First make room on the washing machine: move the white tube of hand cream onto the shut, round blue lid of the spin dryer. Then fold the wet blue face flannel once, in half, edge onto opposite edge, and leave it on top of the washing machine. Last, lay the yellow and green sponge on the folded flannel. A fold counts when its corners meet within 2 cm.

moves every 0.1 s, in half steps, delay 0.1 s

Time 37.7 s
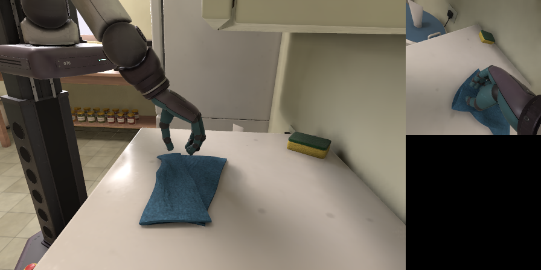C524 R492563380489599498598511517025t515526625i521565626m504567626r487567622l472568610e425435385

R498526505i500501500
R495516502m500499500
hold
R492502499
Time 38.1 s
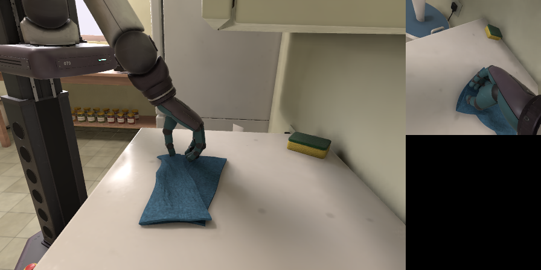C524 R492567381486599497597514517022t515528625i521565626m504565625r487566622l472568610e427437385

R487500499
R486500498
R483500499
R483500499501500492500
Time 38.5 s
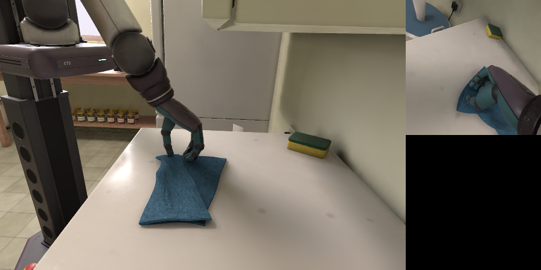C524 R490567381486599497597514517022t515528625i521566626m504566625r487566622l472568610e426437384

R483498499504500482500i501500499
R483496499507500470500
R481490498507500464500
R482484496505500465500t500499500
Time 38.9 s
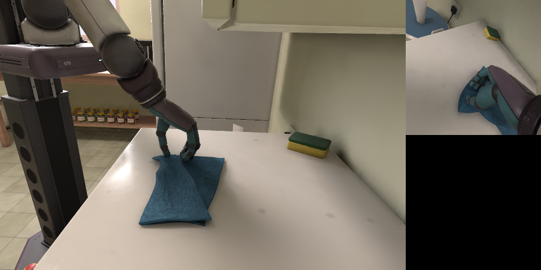C524 R488567381496600499598504518022t515529624i522565625m504566625r487566622l472568610e410444373

R480480495504500471500i499500501
R480476495501500487500t500498500
R479476497499500502500t500499500
R481478498497500516500
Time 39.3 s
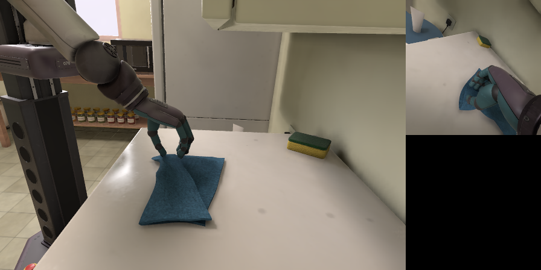C524 R486564380509600501598491517023t515528624i521566626m504566625r487566622l472568610e396449369

R480482500496500524500
R480486500496500529500
R483488499495500526500
R487490499496500518500
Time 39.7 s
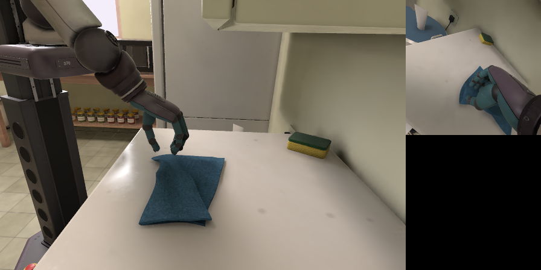C524 R482562379497600499598503518023t515528624i521566626m504566625r487566622l472568610e408436378

hold
hold
R498498499
hold
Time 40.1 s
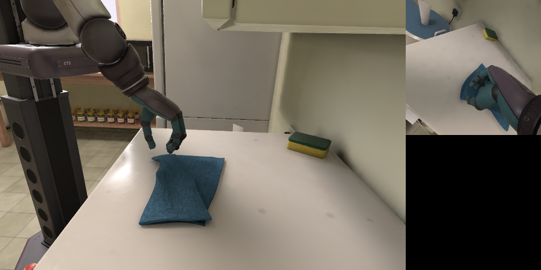C524 R481561379491600498598509518023t515528624i521566626m504566625r487566622l472568610e412433381

hold
R502500501501498498500t500489500i500512500m500512500r501511500l500512500
R505502502500494496500t500487500i500514500m500514500l501513500
R513506501502488490500m500511500r500511500l500511499e488524477
R519510502502482486500r500506500e481538465
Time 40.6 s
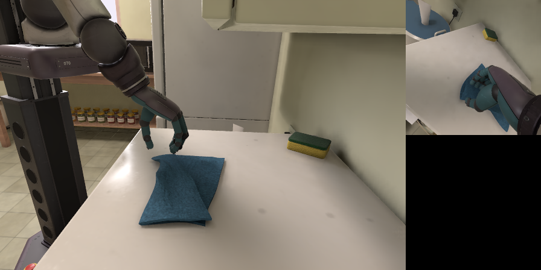C524 R482561379492600498598508519045t515517624i521577626m504577625r488576622l473580610e411435380

R519516502504482486500
R518522504503486488500
R512526503501492492500
R505526502
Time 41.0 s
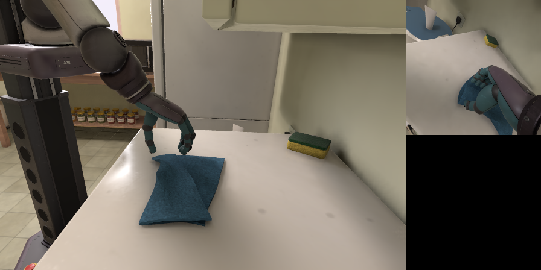C524 R485564379499600499596501528050t515515624i521579626m504579625r488580622l472582609e409441374

R502522501
R500516500
hold
hold
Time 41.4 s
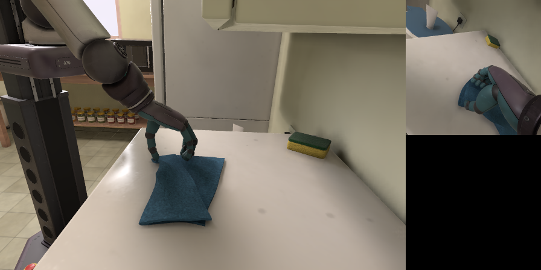C524 R486568379500600500596500529050t515515624i521579626m504579625r488580622l472582609e408445372

hold
R495500502t500506500i500495500m500495500r500495500l500494500
R491500500
R489500500i500494500m500495500r500495500l500494500
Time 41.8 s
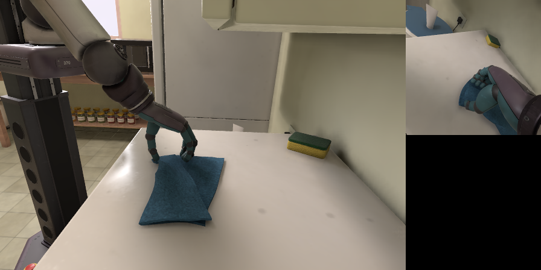C524 R485568379500600499596500529044t514517624i521576626m504576625r488576622l472577609e408445372

R489500500t501505500i500494500m500495500r500495500l500494500
R489500500t501504500i500493500m500495500r500495500l501494500
R489500500t501504500i500493500m500495500r500495500l501494500
R490500498t501504500i500492499m500495500r500495500l500495500
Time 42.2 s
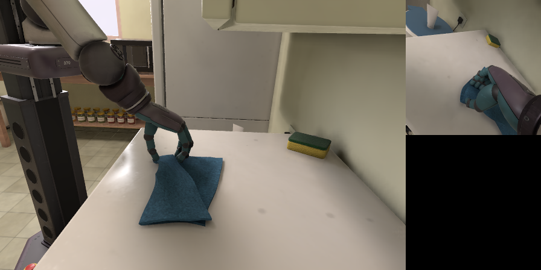C524 R484568379500600499596500529035t515521625i521571626m504571626r488570622l473570609e407445372

R490500498t500505500i500491499m500495500r500495500l500495500
R490500498t500505500i500492499m500494500r500495500l500495500
R490500498t500506500i500493500m500494500r500495500l500495500
R490500498t500507499i500492499m500494499r500495500l500496500
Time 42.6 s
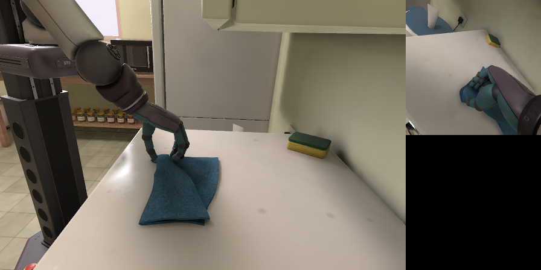C524 R483568378500600499596500529026t515524625i521565626m504566626r488564622l472564609e405445372

R489500500t500508499i500491499m500493499r500495500l500496500
R489502500i500491499r500494500l500496500
R489502500t500502500i500497499m500494500r500494500l500496500
R489502500m500494500r500494499l500496500
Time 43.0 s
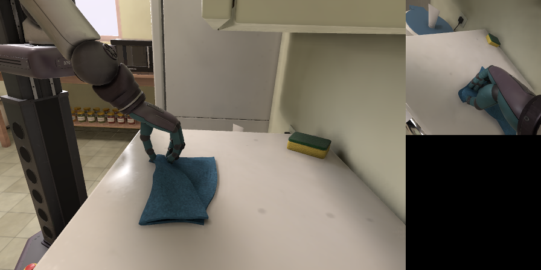C524 R481568378501600499596500529019t515527625i521561627m504560626r488558622l472559609e404445371

R489502500m500494499r500493499l500495500
Rt500504499i500496499m500497498r500496499l500497500
Rt500511497i500493498m500496497
R499498502t501517495i500490497m501494497r500499500
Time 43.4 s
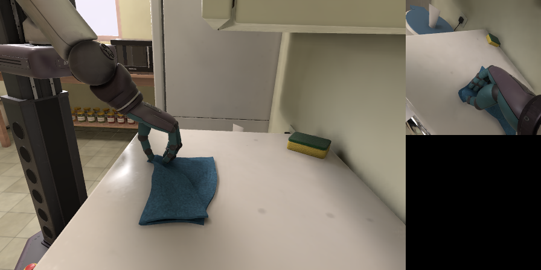C524 R480568378501600499596500529016t516528625i521559626m504559626r488553621l472554609e403445371

R503494503t501520494i500489496m501493497
R509490504
R513486506i499495498l500499500
R515484507i499494498
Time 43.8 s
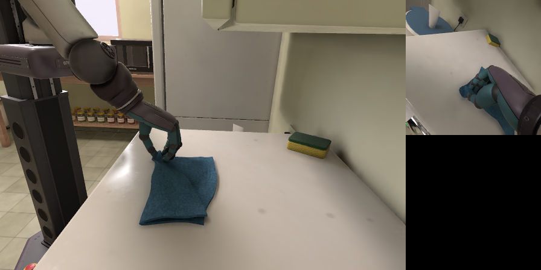C524 R481567378500600499596500529004t517536623i521554624m504556625r488552622l472554609e404444372

R511486505m500496499r500499500
R507490503t500512496m500496499l500499500
Rt500513496i500493498m500495499
Rr500498500l500499500
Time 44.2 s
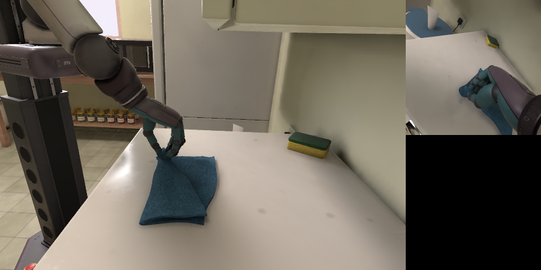C524 R483565378500600499596500529003t517536623i521554624m504555625r488551622l472553609e405442373

Ri499492498
Rt500514495m500495498r500498500l500498500
Rt500515495i499492497m500495498
Ri500492497m500495498r500498500
R504494502500502500500
R510486502500506500500i500491497l501499500
R524478500500514500500t500516495m501495498
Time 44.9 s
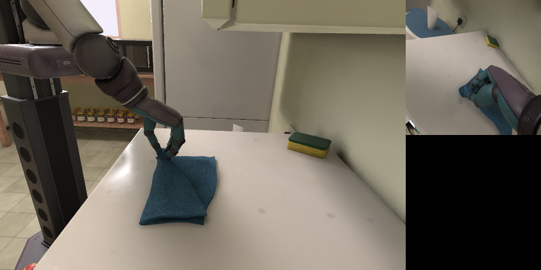C524 R483565378500600500596500528003t517536624i521554625m504554625r487549622l472551609e406442373

R541470496499522502500
R550470496499524502500m500494498r500498499
R550474496499522502500t500517494i499490496l500499500
R537484497500516500500
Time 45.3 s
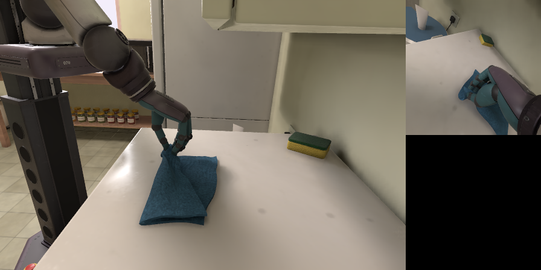C524 R489561378499600500598501518003t517536624i521554625m504553626r487549622l473550609e412438377

R522490499
hold
hold
hold
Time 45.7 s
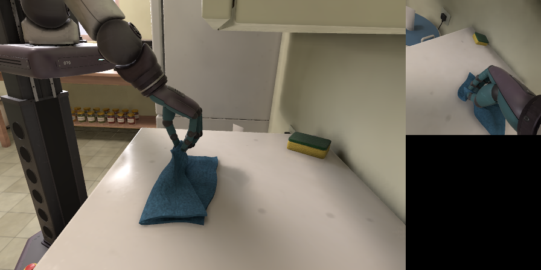C524 R493559377499600500599501513002t516536624i521554625m503553625r487548622l473549609e414437379

R494492499
R491482496
R485468493
R484456493m501494497
R480450491
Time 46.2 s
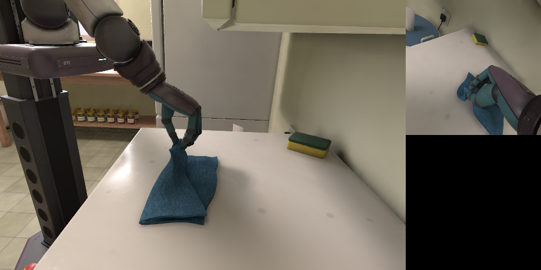C524 R492556377500600500599501513002t516536624i521553625m503553626r487548622l473549609e412434381

R480448491
R482456492
R485464493
R491476496
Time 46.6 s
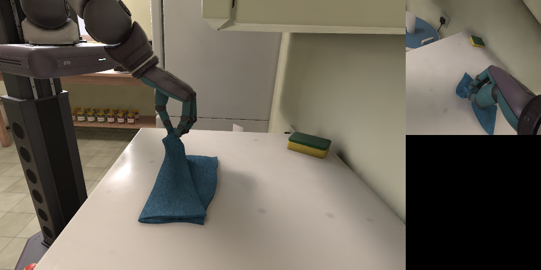C524 R489549375500600500599500513002t516536624i521553625m504553626r487548622l473549609e409428385

hold
R497494501
hold
hold
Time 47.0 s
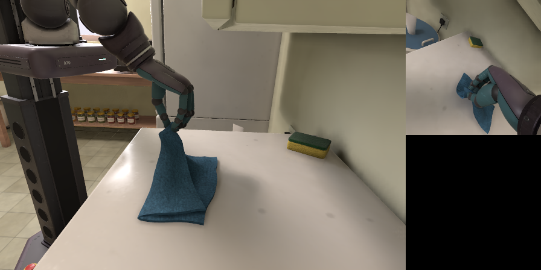C524 R489547374499600500599501513002t516536624i521553625m504553626r487548622l473549609e409427386

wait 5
R507502503500502496500
R520504505499504487500
R536510507501508478500
R547516508500510470500
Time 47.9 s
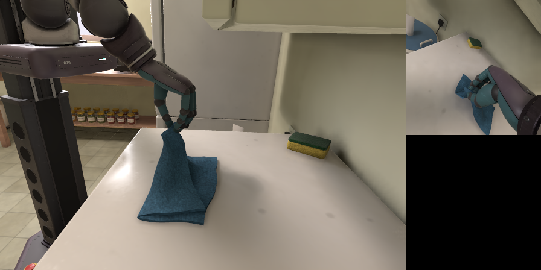C524 R492547375505600500599495511002t516536624i521553625m504553626r487548622l473549609e406430382

R553522508502510466500
R553528508502512461500
R551534509503512460500
R546540510501514459500
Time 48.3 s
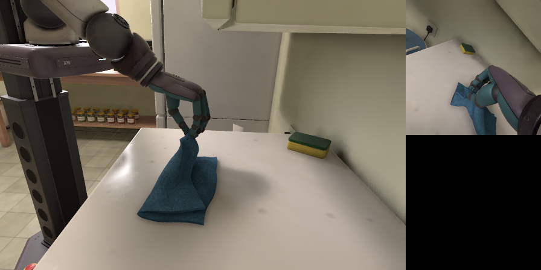C524 R501552377523597500597477505002t516536624i521554625m504553626r487548621l473549609e393453366

R536548512501514459500e398766450
R527552512500514461500
R513552510501512468500
R502546510500510476500
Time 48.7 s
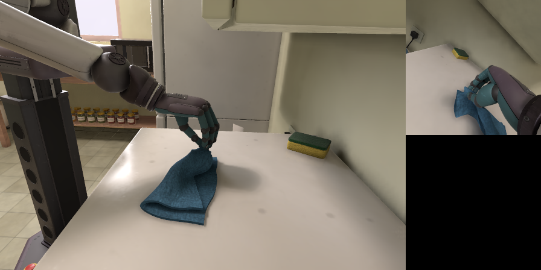C524 R507560378543590499590457498002t516536624i521554625m504553626r487547621l473549609e379493360

R497534507
R497524507500504491500
R498514505
hold
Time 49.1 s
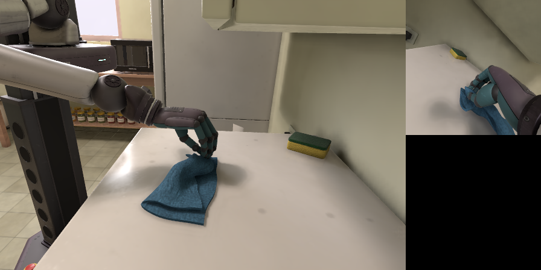C524 R507564379549587497587451496002t516537624i521554626m504553626r487547621l473549609e374508364

hold
R498502504
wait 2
R495490502501498503500
R488478501501496507500
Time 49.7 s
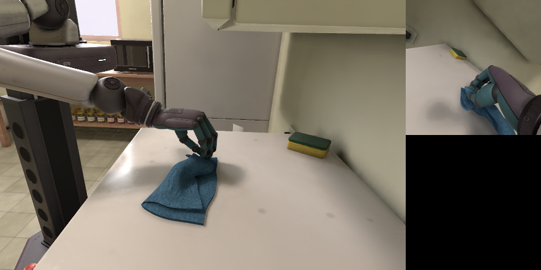C524 R507564379549587497587450496002t516537624i521554626m504553626r487548621l473549609e373508364

R476460500501494513500
R463446499501492518500
R448446499500490520500
R435454497501488522500
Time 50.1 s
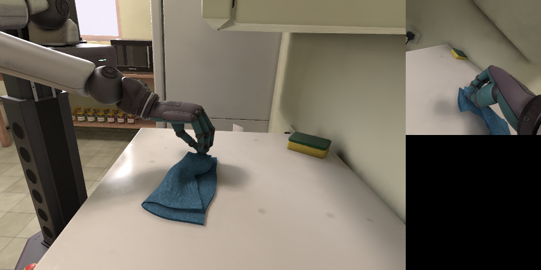C524 R503559378543590498590457498002t516536624i521554625m504553626r487547621l473549609e375488361

R426468498501488522500
R423478496501488522500
R420490497500486520500
R419498499499484517500
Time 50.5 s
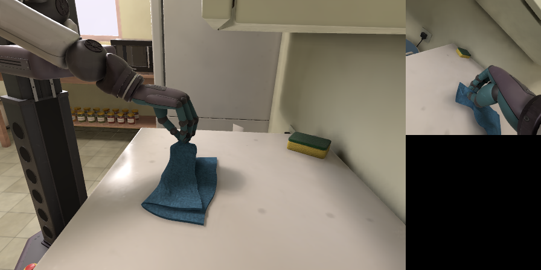C524 R491554378532595501594468504002t516536624i521553625m504553625r487547621l473549609e374464365

R424506499499484513500
R432508500500486511500
R448510499499488508500
R464506502
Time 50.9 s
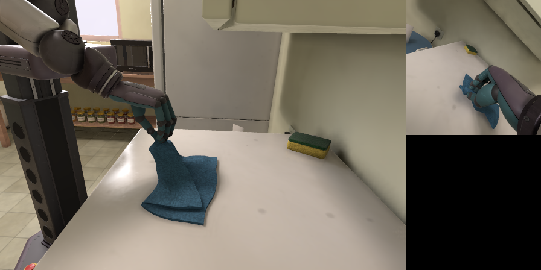C524 R479555377525597503596474512002t516536624i521553625m504553625r487547621l473549609e372455369

R479504502
R490502502501498503500
hold
hold
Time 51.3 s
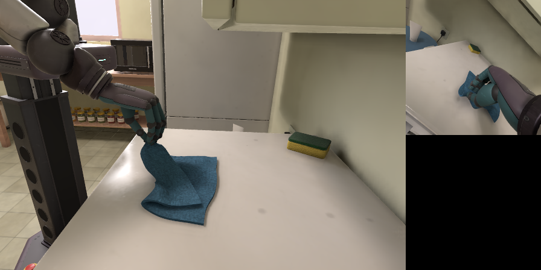C524 R475556377524597503596476515002t516536624i521553625m504553625r487547621l473549609e371454369

R499498502
hold
R499498502498500499500
hold
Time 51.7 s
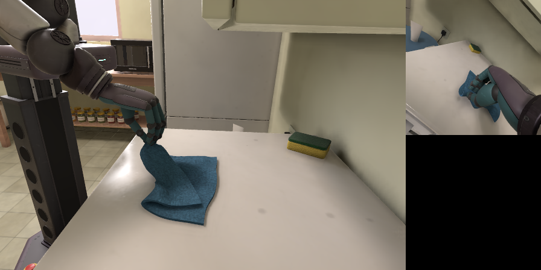C524 R476556377523597504596477515002t516536624i521553625m504553625r487547621l473549609e372453369

hold
R499498502
R507496503501502498500
R518492504502504496500
R535488505501508494500
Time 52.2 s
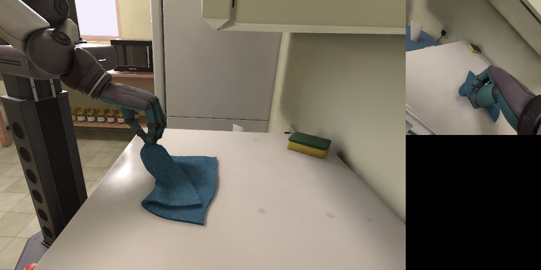C524 R476555377524597503596476515002t516536624i521553625m504553625r487547621l473549609e372454369

R550488505499510493500
R559490505500510491500
R564496504500510491500
R564502504500512489500
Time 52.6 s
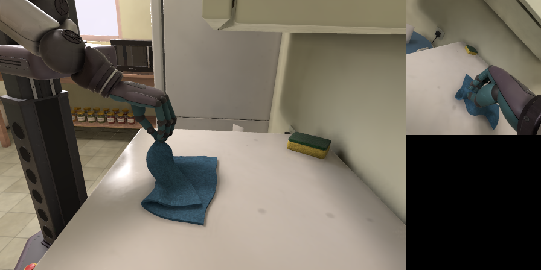C524 R484554378528596502596472510002t516536624i521553625m504552625r487547621l473549609e374459366

R564510504500512489500
R561516505500512489500e514592473
R559522505500512489500e515602476
R557526506500512489500
